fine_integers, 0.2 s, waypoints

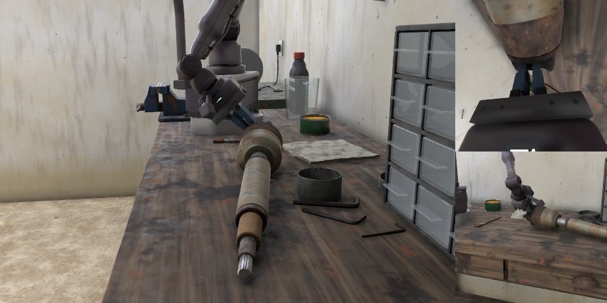R 229 -360 976, 64 30 -70, -68 -19 -71, 9. Camera 626 -1290 1169, -42 87 -25, 90 43 -2
22945,-35964,97622,-19528,14007,-4893,917

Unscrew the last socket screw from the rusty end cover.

23179,-35800,97675,-22104,15613,-2564,0
